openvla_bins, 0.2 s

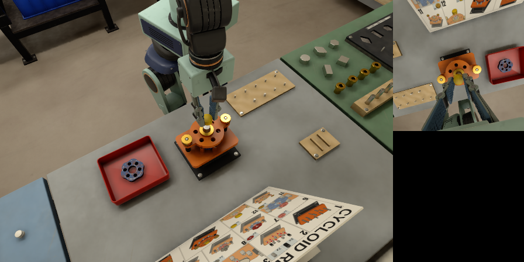R 26 -39 617, 4 54 84, -86 44 -24, 26. Base. Camera 682, -4 -53 -85

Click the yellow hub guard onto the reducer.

126 132 135 128 127 127 0 128 128 128
